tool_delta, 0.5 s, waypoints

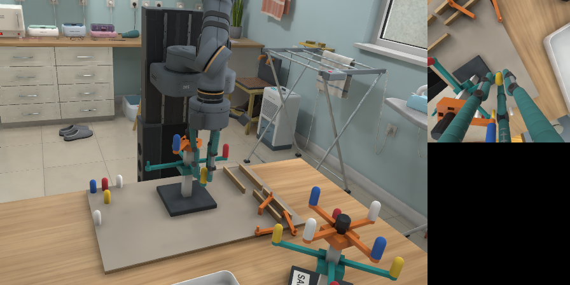R 19 473 814, 2 100 -4, 57 -4 -82, 30. Base. Camera 1467, 4 43 90, 100 -9 0

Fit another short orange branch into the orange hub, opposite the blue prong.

R519505458500501496500 B500500500
